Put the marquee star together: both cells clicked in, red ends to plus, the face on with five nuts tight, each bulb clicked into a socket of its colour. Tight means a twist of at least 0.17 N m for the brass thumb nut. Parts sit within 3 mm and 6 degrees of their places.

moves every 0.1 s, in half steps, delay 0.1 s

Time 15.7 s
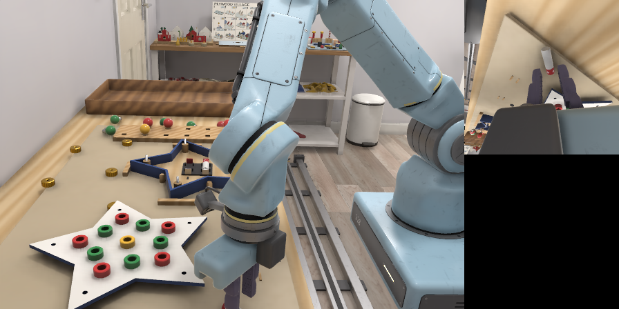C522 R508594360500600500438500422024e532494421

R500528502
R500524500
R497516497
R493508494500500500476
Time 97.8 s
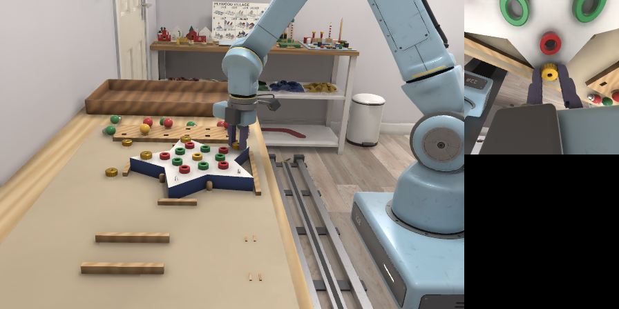C522 R507591483500600501434499575023e557478468

R488502497500618500500
R490502500500616500500
R489502502500616500500
R491502504500618500500
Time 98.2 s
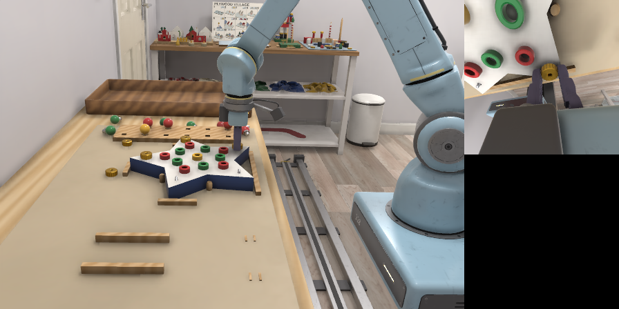C522 R504591482500600500514500599023e553478461

R492502506500616500500
R494502509500616500500
R496502509500616500500
R498502510500616500500
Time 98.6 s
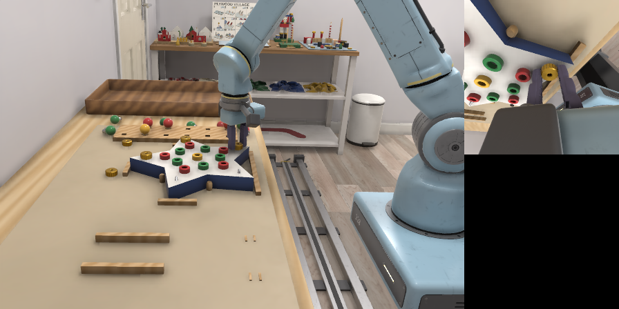C522 R502591484500600500585500553023e548480454

R502502511500616500500
R503502511500616500500
R506502510500616500500
R508502508500616500500
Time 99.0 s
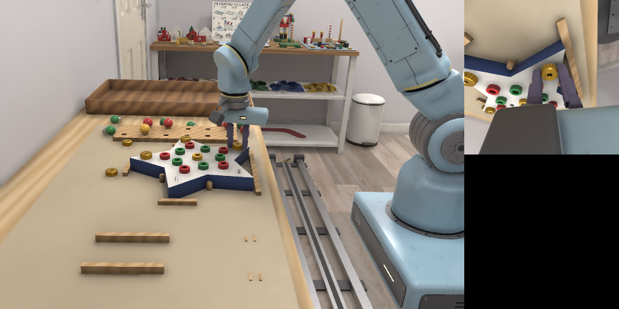C522 R502591486499600499595500470023e544482447

R509502506500618500500
R511500505500616500500e481514467
R512500503500614500500
R512500501500616500500
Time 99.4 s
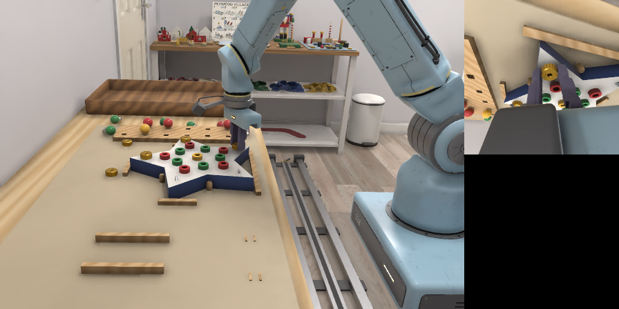C522 R504591488499600500539500408023e540485440

R511500498500614500500
R512500495500614500500
R510500492500616500500
R508500492500616500500
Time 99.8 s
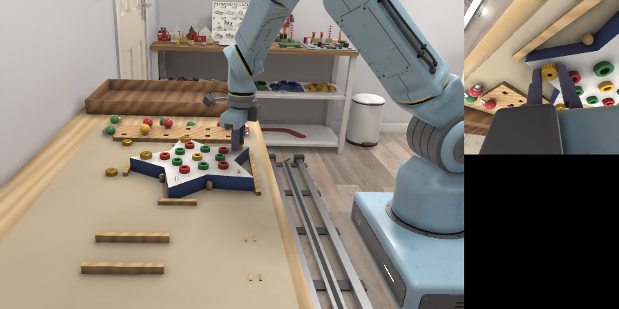C522 R506592488499600500455499411023e534490430

R506500491500612500500
R504500491500594500500
R502500492500574498500e471550452
R501500496500542498500e478540464
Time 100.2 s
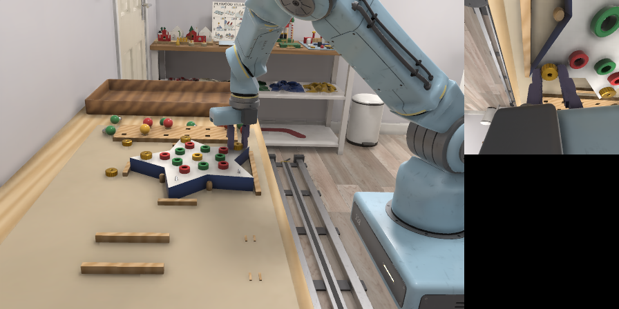C522 R508592486499600500404499471023e528499418

R500500498
hold
hold
R500500500500500500510e496506493
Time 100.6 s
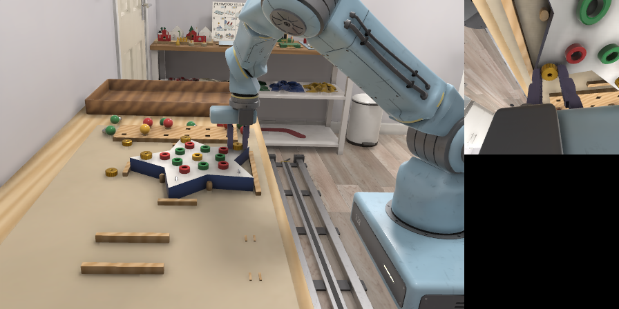C522 R508592485499600500401499489023e526504414

R500500500500496500508e492514490
R503500505500472500500e496506499
R504500509500444500500
R503500513500418498500
